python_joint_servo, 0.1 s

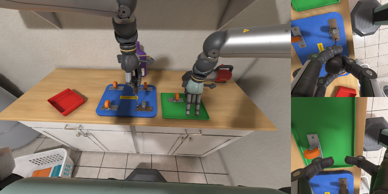R joints 129 38 -126 110 -70 25 -22, 506 -221 121, 0 1 -100, -100 1 0, 20, tips 0 -20 129, 23 100 132, 0 18 131, -23 101 131. L joints 136 18 -115 98 -73 44 151, 498 73 240, -5 -3 -100, -96 27 3, 24, tips 0 10 144, 23 -3 147, 0 -31 146, -23 10 141. Torso joints 695. Base. Camera 135 2 541, 68 3 -74, 4 -100 0
right.servo_j([2.253, 0.660, -2.192, 1.928, -1.219, 0.432, -0.378])
right.gripper.move(0.020)
right.move_thumb(0.000, -0.020, 0.129)
right.move_index(0.023, 0.100, 0.132)
right.move_middle(0.000, 0.018, 0.131)
right.move_ring(-0.023, 0.101, 0.131)
left.servo_j([2.374, 0.314, -2.014, 1.706, -1.282, 0.777, 2.633])
left.gripper.move(0.024)
left.move_thumb(0.000, 0.010, 0.144)
left.move_index(0.023, -0.003, 0.147)
left.move_middle(0.000, -0.031, 0.146)
left.move_ring(-0.023, 0.010, 0.141)
torso.move(0.695)
base.move(0.000, 0.000, 0.000)

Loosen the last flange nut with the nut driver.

right.servo_j([2.253, 0.661, -2.192, 1.929, -1.219, 0.431, -0.377])
right.move_thumb(0.000, -0.020, 0.128)
right.move_index(0.023, 0.104, 0.128)
right.move_ring(-0.023, 0.103, 0.128)
left.servo_j([2.377, 0.313, -2.013, 1.704, -1.285, 0.780, 2.633])
left.gripper.move(0.009)
left.move_thumb(0.000, -0.004, 0.138)
left.move_index(0.023, -0.002, 0.147)
left.move_middle(0.000, -0.007, 0.138)
left.move_ring(-0.023, 0.011, 0.141)
